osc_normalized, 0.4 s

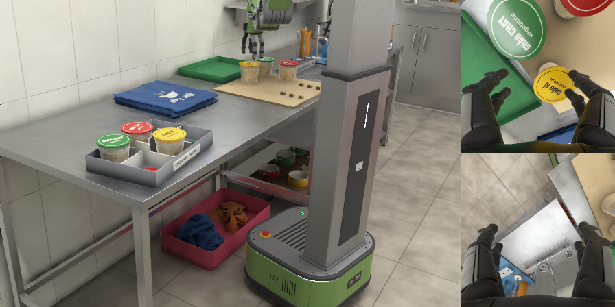R 297 -511 209, 0 0 -100, 40 91 0, 126, tips 18 -74 147, 18 74 147, -18 74 147, -18 -74 147. L 506 -136 130, -1 2 -100, -92 40 2, 98, tips 19 57 147, 18 -57 147, -18 -57 147, -18 57 147. Base. Camera -996 1499 610, 64 -65 -40, -70 -71 2

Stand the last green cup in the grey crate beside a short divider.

[0.000, -0.002, -0.001, 0.000, 0.000, 0.000, -1.00, 0.000, 0.000, 0.000, 0.000, 0.000, 0.000, 0.000, 0.000, 0.000, 0.000, 0.000, 0.000, -0.014, -0.455, -0.017, 0.002, -0.006, -0.006, -0.56, 0.000, 0.000, 0.000, 0.000, 0.000, 0.000, 0.000, 0.000, 0.000, 0.000, 0.000, 0.000, 0.000, 0.000, 0.000]
